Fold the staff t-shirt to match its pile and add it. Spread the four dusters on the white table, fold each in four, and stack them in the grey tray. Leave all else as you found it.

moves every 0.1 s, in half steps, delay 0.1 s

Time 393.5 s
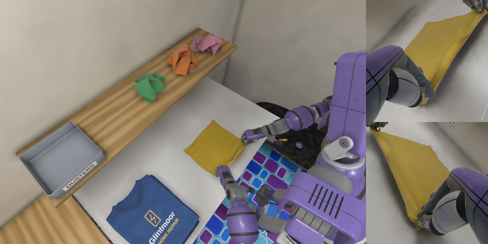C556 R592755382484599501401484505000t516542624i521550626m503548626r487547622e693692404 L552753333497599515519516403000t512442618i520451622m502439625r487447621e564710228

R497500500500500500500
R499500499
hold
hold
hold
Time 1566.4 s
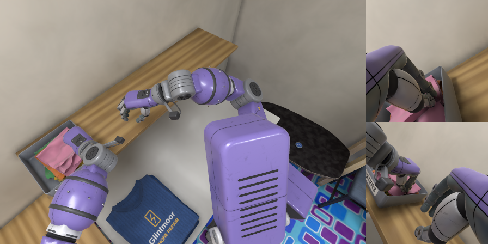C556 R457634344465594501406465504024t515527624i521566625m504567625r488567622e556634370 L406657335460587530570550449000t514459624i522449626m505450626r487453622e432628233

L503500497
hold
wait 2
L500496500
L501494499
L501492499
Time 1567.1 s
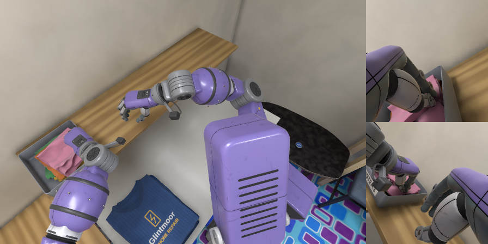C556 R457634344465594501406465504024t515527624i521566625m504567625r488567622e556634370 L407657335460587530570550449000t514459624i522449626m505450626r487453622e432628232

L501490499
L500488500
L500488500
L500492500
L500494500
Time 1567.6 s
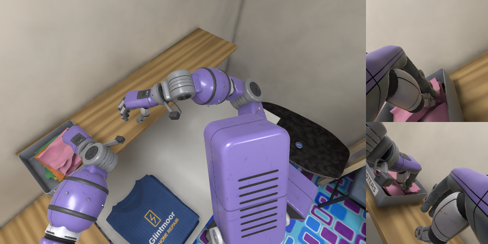C556 R457634344465594501406465504024t515527624i521566625m504567625r488567622e556634370 L407654335460587530570550449000t514459624i522449626m505450626r487453622e433627232

hold
hold
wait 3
L503500497
L506502494e502494496
L509502492e500496492
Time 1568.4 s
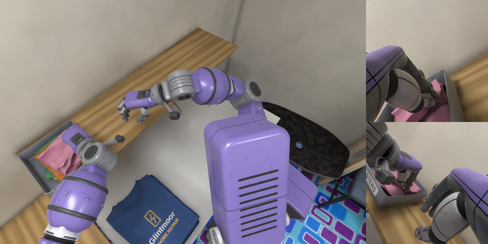C556 R457634344465594501406465504024t515527624i521566625m504567625r488567622e556634370 L407654334460587530570550448000t514459624i522449626m505450626r487453622e433627232

L510504490e500496492
L510504490
L512504492
L512504492
L512504492
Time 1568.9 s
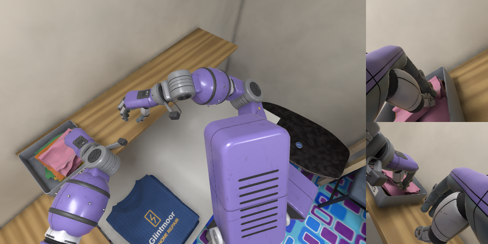C556 R457634344465594501406465504024t515527624i521566625m504567625r488567622e556634370 L410654332460587530570550449000t514459624i522449626m505450626r487453622e433626230

L509504492
L507504493
hold
hold
hold
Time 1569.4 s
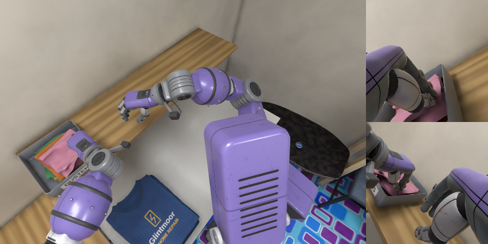C556 R457634344465594501406465504024t515527624i521566625m504567625r488567622e556634370 L412655330460587530570550449000t514459624i522449626m505450626r487453622e432626229

hold
L503502500
L504504499
L504504499
L504504496
L504504496
L503504497
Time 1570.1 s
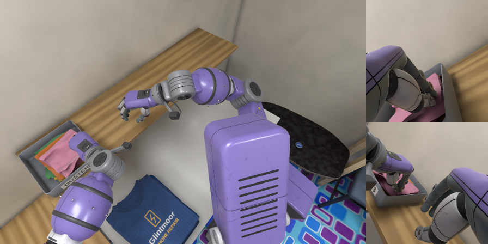C556 R457634344465594501406465504024t515527624i521566625m504567625r488567622e556634370 L413656330460587530570550449000t514459624i522449626m505450626r487453622e432626228

hold
hold
hold
Lt507461477i496525487m500512493r500498500
Lt504479490i498511495m499502497r500491500
Lt502503498i499493499m500490499r500487501
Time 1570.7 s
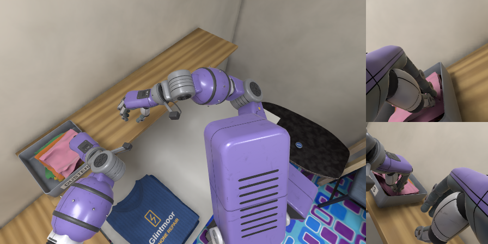C556 R457634344465594501406465504024t515527624i521566625m504567625r488567622e556634370 L413657330460587530570549448000t513458624i522449626m503450625r487452622e432627228

Lt502512500i499489499m502486500r500485500
L501500499t503515501i500486499m501487500r500489500
Li500489500m500493501
Lt500504500i500496500m500499500
Lm500501500
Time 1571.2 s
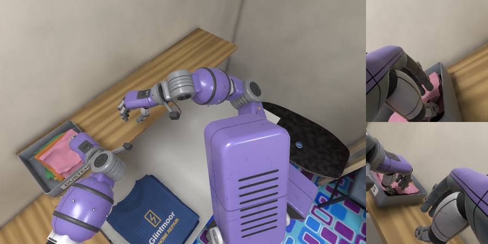C556 R457634344465594501406465504024t515527624i521566625m504567625r488567622e556634370 L413657330460587530570550449023t515472624i521434625m504434625r487435622e432627228

Lt500499500
L501498499
L504496499
L504496499
L504496496
L504496496
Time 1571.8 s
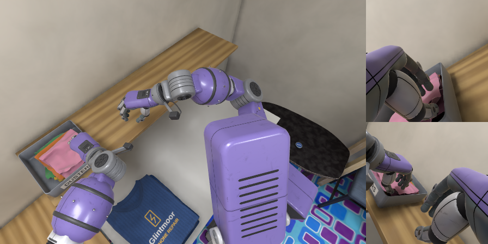C556 R457634344465594501406465504024t515527624i521566625m504567625r488567622e556634370 L414656329460587530570550449021t515471624i521435625m504435625r487435622e432626228

L504494496
L503492494
L503486492
L502480493
L495474489499504499500
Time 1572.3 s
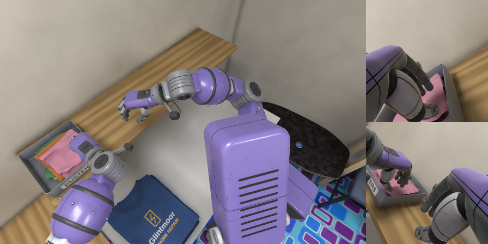C556 R457634344465594501406465504024t515527624i521566625m504567625r488567622e556634370 L415653328460587530570550449021t515471624i521435625m504435625r487435622e433626227

L484466480493508493500e505484470
L474460470490510490500e505484459
L473462465489512488500e507484461
L473466463488514487500e505490462
L471470461488514487500
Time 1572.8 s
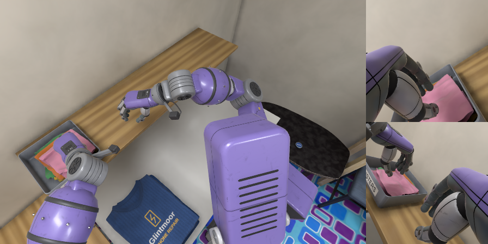C556 R457634344465594501406465504024t515527624i521566625m504567625r488567622e556634370 L410645321469591526569541440021t515471624i521435625m504435625r487435622e434622220

L471474458488514487500
L471476455489514488500
L476480457490512490500
L481488466492510491500
L488494478494506494500
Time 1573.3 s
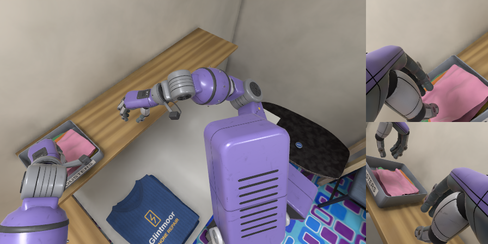C556 R457634344465594501406465504024t515527624i521566625m504567625r488567622e556634370 L404639310481596520564527429021t515471624i521435625m504435625r487435622e434622212

hold
L499500499
hold
hold
L486504505500498500500t500496500i500503500m500505500r500505500
L470510512500496500500
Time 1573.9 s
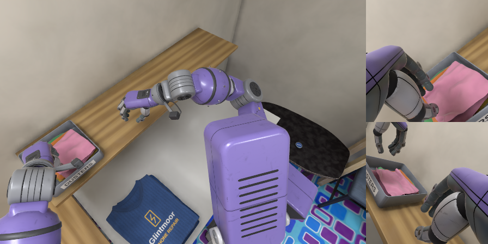C556 R457634344465594501406465504024t515527624i521566625m504567625r488567622e556634370 L402639308484597519564525427021t515471624i521435625m504435625r487435622e434623210

L451518521501492501500t500496500
L443522527503490503500t500499500m500499500e495506530
L440526527503488503500t501493498i500503499m500502499e496502534
L444526525503490503500t500499500i500500501m500501500
L451528521501492501500t500497499i500500501m500501500
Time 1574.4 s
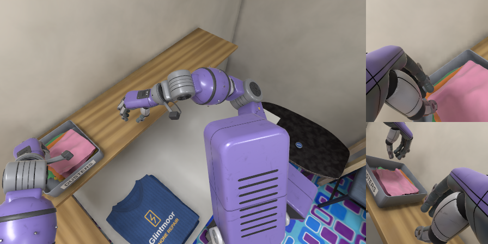C556 R456634344466594501406466504024t515527624i521566625m504567625r488567622e556634370 L389644314481596518569526432009t516464623i521439624m504440625r487440622e433624217

L456530520501494501500t501489497i500505499m500503499
L461528520t500501500i500501499m500500501
L466530519t500495499i500505499m500502500
L470532518t499508502i500498501m500498501
L474528516i500499501
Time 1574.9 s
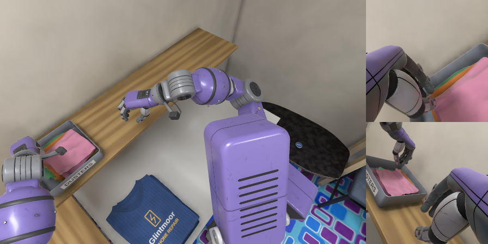C556 R457634344466594501406465504024t515527624i521566625m504567625r488567622e556634370 L379651319480596518571527435003t516460622i521442624m504442625r487440622e432628225

L484518510t499506502
hold
hold
L501500499
hold
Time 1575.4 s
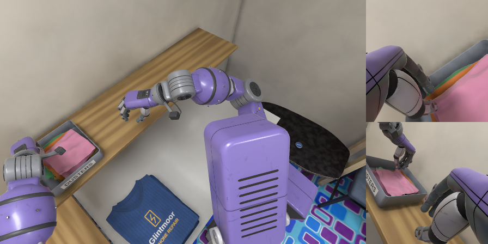C556 R457634344465594501406465504024t515527624i521566625m504567625r488567622e556634370 L376655321480596518571527435011t515466625i521440625m504440626r487440622e431630228

L499502501
L499504501
L497506503
L494508503
L494508503
L496510504
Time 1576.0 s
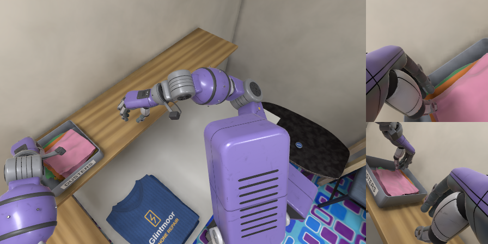C556 R457634344465594501406465504024t515527624i521566625m504567625r488567622e556634370 L375656321480596518571527435011t515466625i521440625m504440626r487440622e431630228

L496510504
L494510503
L493508504
L493508504
L494508506
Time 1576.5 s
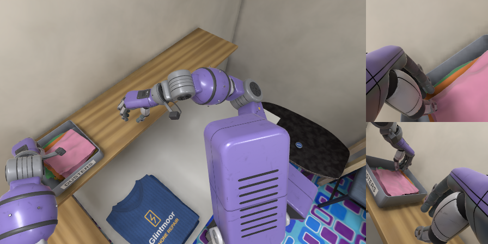C556 R457634344465594501406465504024t515527624i521566625m504567625r488567622e556634370 L374658322480596518571527435011t515466625i521440625m504440626r487440622e431632229

L494508506
L493508504
L494508503
L496508504
L497510503
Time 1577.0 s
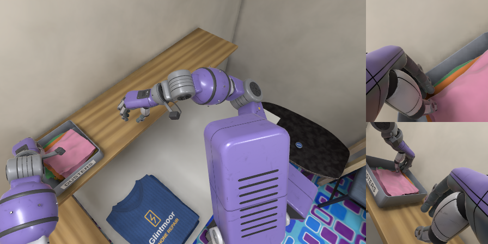C556 R457634344465594501406465504024t515527624i521566625m504567625r488567622e556634370 L372660323480596518571527435011t515466625i521440625m504440626r487440622e431633231

L497510503
L497510500
L499508501
L499508501
hold
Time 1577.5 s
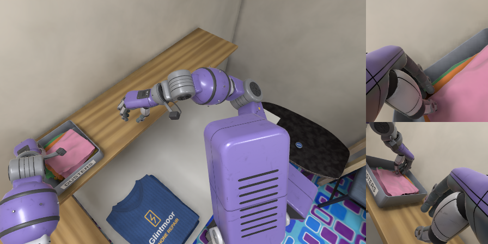C556 R457634344465594501406465504024t515527624i521566625m504567625r488567622e556634370 L372662324480596518571527435011t515466625i521440625m504440626r487440622e431634232

hold
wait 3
L500502500
L500504500e500494497
L499508501501498501500
L499508501
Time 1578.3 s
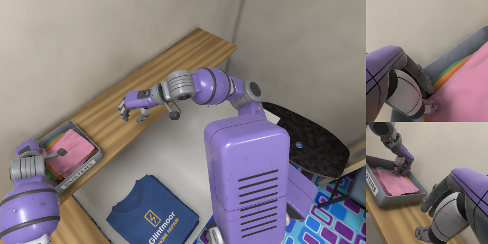C556 R457635344466594501406466504024t515527624i521566625m504567625r488567622e556634370 L372664324480596518571527435011t515466625i521440625m504440626r487440622e431634232

L499508501t501500499
L497508500
L500500500
L500498500
hold
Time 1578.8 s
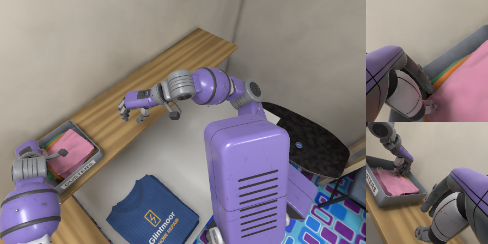C556 R457634344465594501406465504024t515527624i521566625m504567625r488567622e556634370 L372664324479596519571528435010t515466623i521440625m504440625r487440622e431634231

Lt500501501
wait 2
L500496500
L500490500
L501482501501502499500
L503476503t500500501
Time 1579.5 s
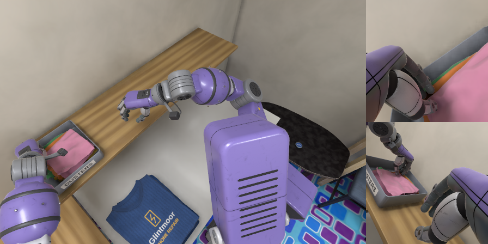C556 R457634344465594501406465504024t515527624i521566625m504567625r488567622e556634370 L372663324479596519571528435011t515466624i521440625m504440625r487440622e431633231

L508470506
L514468509t500499500
L519470517497498500500
L525476526499496499500t500500499
L534484539500492500500
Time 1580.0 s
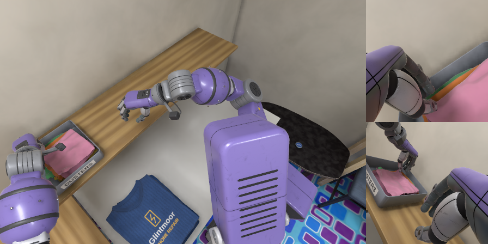C556 R457634344465594501406465504024t515527624i521566625m504567625r488567622e556634370 L374656326480596519571528435010t515466625i521440625m504440625r487440622e432631234

L541490549500490500500
L544494555500488500500e520478547
L541496555500488500500
L534502550
L524508543
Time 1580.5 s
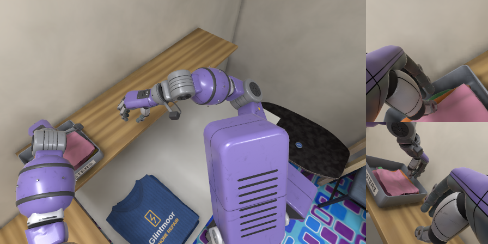C556 R457634344466594501406466504024t515527624i521566625m504567625r488567622e556634370 L384653338479596517576527442011t515466624i521440625m504440625r487440622e436626244

L515512530
L508512520
L503508511
hold
hold
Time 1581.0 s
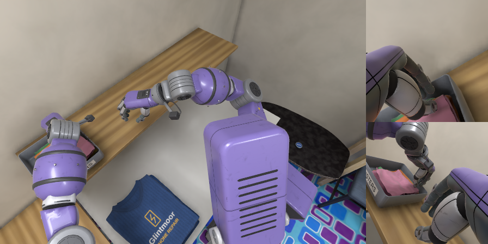C556 R457634344466594501406465504024t515527624i521566625m504567625r488567622e556634370 L388656345479596517577527442011t515466624i521440625m504440625r487440622e438627251

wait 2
L499502501
L499506501
L498508504
L498510504
L498510504
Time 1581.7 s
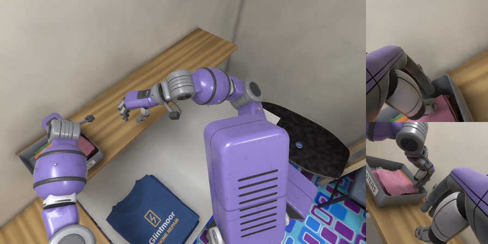C556 R457634344465594501406465504024t515527624i521566625m504567625r488567622e556634370 L388656346478596517577527442011t515466624i521440625m504440625r487440622e438628252

L498510504499498501500
L498510504
L498512504
L497510503
L497510503
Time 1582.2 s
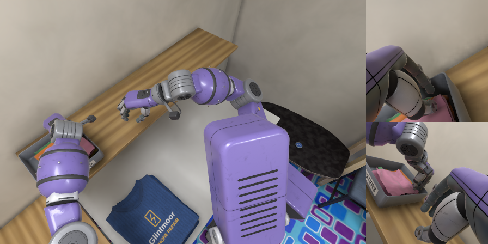C556 R457634344465594501406465504024t515527624i521566625m504567625r488567622e556634370 L387659347478596516577527443011t515466624i521440625m504440625r487440622e438629253

L497510503
L497510503
L497510503
L499512501
L497512500
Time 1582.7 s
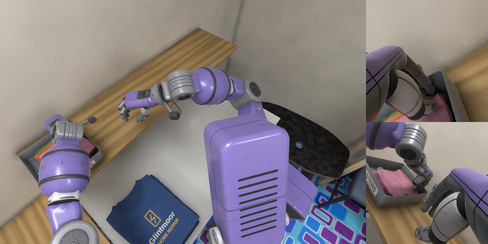C556 R457634344465594501406465504024t515527624i521566625m504567625r488567622e556634370 L387661348478596516577527443011t515466624i521440625m504440625r487440622e438630254

L497512500
L497512500
L499510501
L499508501t500500501
L500500500
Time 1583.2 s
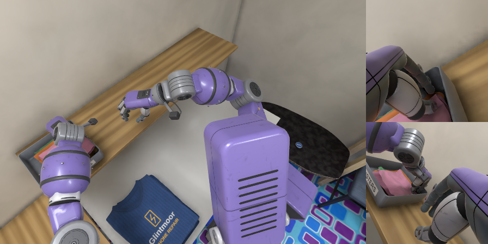C556 R457634344465594501406465504024t515527624i521566625m504567625r488567622e556634370 L386664348478596516577527443010t515466624i521440625m504440625r487440622e438632254

L500498500
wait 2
Lt500501500
hold
L500500500
L500496500t500502500
L499490499
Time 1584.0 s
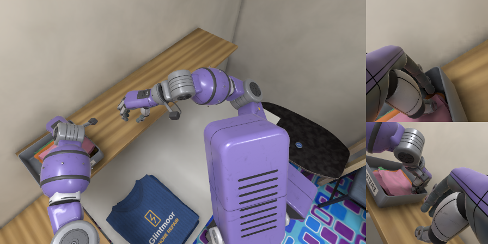C556 R457634344465594501406465504024t515527624i521566625m504567625r488567622e556634370 L386664348478596516577527443010t515466625i521440625m504440625r487440622e438632254

L500480497
L504472493500502500500
L507462485500504500500t500499500
L508456473500506497500
L508452465499508496500
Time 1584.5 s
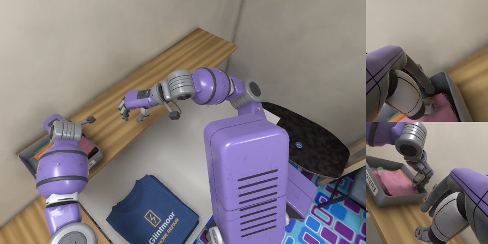C556 R457634344465594501406465504024t515527624i521566625m504567625r488567622e556634370 L387658346478596516577527442012t515467625i521440625m504440625r487440622e438629252

L505454453497508494500
L504456441496510496500
L502458429494510494500e490478438
L499462421493512493500
L499464418492512491500
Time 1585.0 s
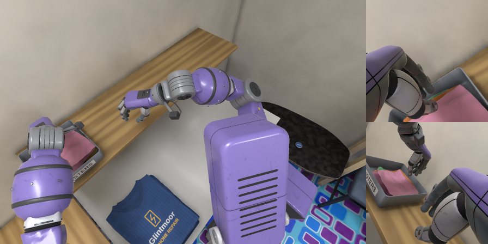C556 R457634344465594501406465504024t515527624i521566625m504567625r488567622e556634370 L388647333483597515573523436011t515466625i521440625m504440625r487440622e435624240

L501472419492510491500
L503474422492510491500
L505478424492510491500
L506480428493508493500
L504486441494506494500
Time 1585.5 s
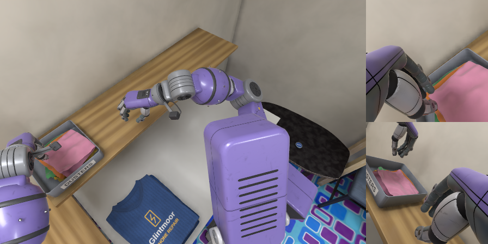C556 R457635344465594501406465504024t515527624i521566625m504567625r488567622e556634370 L389639312491599510568514428011t515466625i521440625m504440625r487440622e433623224

L505492459496504496500
L503498480
hold
L500500500499500499500
L499500501
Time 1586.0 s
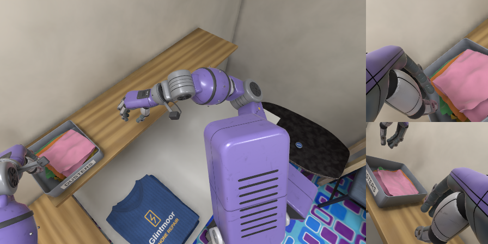C556 R457634344465594501406465504024t515527624i521566625m504567625r488567622e556634370 L390637303494600508566510425011t515466625i521440625m504440625r487440622e433623217

hold
hold
R504500499500502500500t500496500i500504500m500504500r500504500 L506498494t500504500i500496500m500496500r500496500e503494492
R507500499500504500500t500490500i500510500m500510500r500510500 L512496489501500501500t500509500i500491500m500491500r500491500e505494479
R514500498500508497500t500485500i500515500m500514500r500513500 L520492484503500503500t500514500i500486500m500486500r500487500
